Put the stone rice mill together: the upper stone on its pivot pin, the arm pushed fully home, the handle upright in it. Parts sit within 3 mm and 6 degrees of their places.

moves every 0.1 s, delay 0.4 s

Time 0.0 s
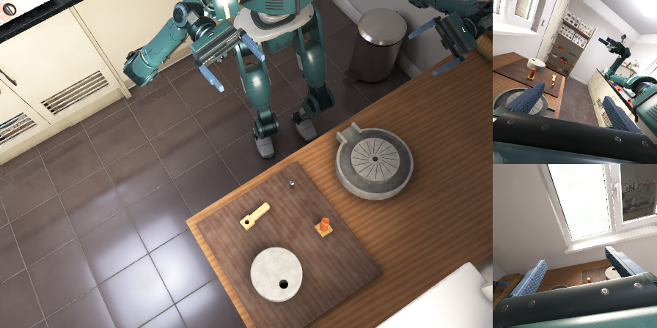C566 R477687387560507420420506440110e393739436 L595732425412509454454471584110e619761512

hold
B501499499
B503496498
B507491496
B510487493
B514482490
B517479489
B519475487
B521472485
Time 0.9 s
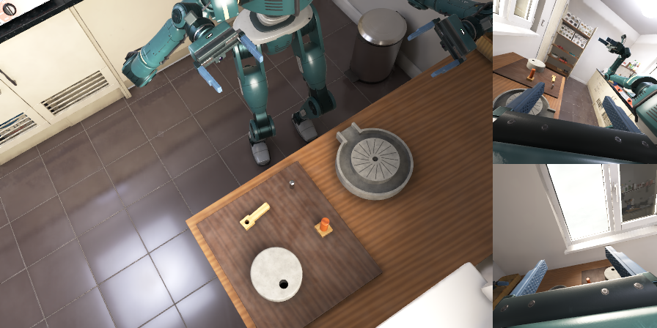C566 R475687386560507420420506441110e391739435 L594732423411509455454471584110e618761510

B524468483
B526466482
B528464481
B529462480
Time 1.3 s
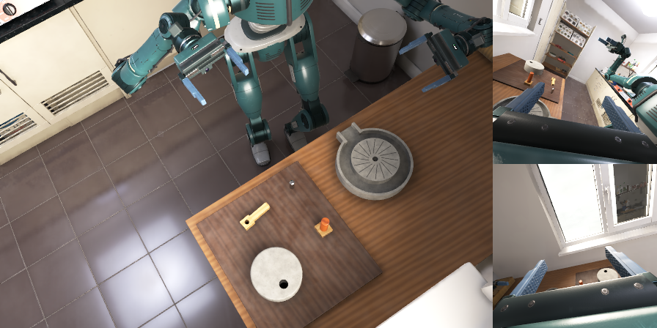C566 R465687377557507418418506443110e383739429 L586732411410509458457471585110e612761497

B530461480
B530460480
B530460479
B530461479
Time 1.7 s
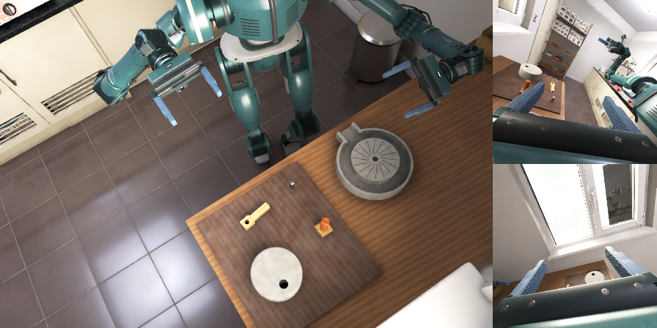C566 R449687364553507415415506448110e370739420 L570732391408509462461471587110e602761476

B529462480
B528463481
B527465481
B525467482
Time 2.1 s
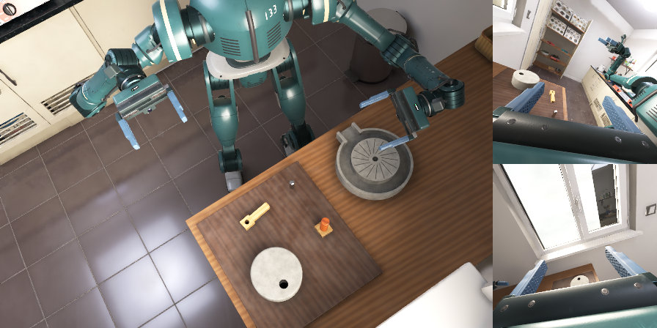C566 R428687349548507412412506453110e353739410 L552732369406509468467471590110e588761451

B523470484
B521473486
B518477488
B515480490
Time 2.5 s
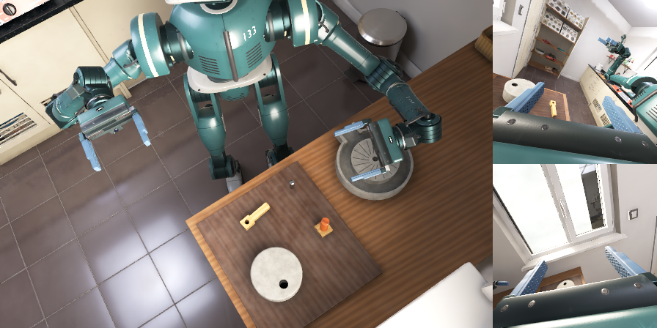C566 R408688336542507410409506458110e337739401 L533732349404509474472471591110e574761429

B512484492
B509489494
B505493496
hold
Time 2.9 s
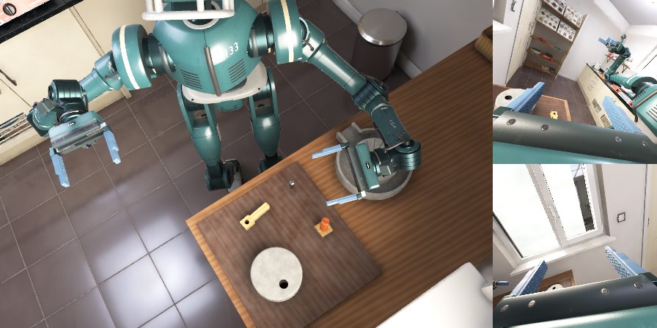C566 R393688328538507408408506462110e324739396 L518732335403509478476471593110e563761414

hold
hold
hold
hold
